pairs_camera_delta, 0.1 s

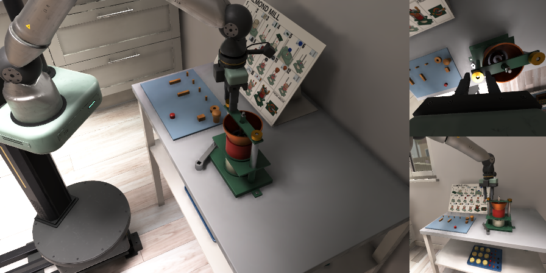R 69 -94 937, 1 71 71, 22 69 -69, 35. Camera 806, -1 -71 -71

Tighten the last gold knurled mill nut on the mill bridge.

position x=+0 y=+1 z=+1 rotation rx=-0.1 ry=-5.5 rz=-5.5 grip=+5
